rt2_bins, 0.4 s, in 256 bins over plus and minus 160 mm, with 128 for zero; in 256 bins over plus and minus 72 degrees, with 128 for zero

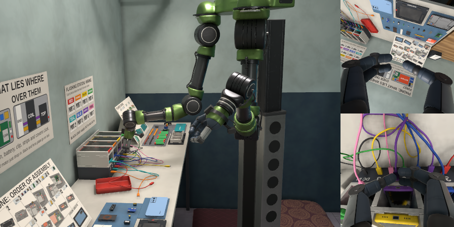R 504 -410 83, 16 -16 -97, 39 92 -9, 3, tips 0 -10 129, 12 10 131, -12 10 131. L 426 449 396, 56 -47 -68, 41 87 -26, 20, tips 0 19 129, 12 -18 130, -12 -18 131. Base. Camera 812 1474 735, -28 -93 -23, -95 30 -3

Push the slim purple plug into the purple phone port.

0 128 127 128 128 128 128 255 128 130 127 128 127 128 128 127 127 128 128 128 128 128 128 214 128 128 128 128 128 128 128 128 128 128 128 128
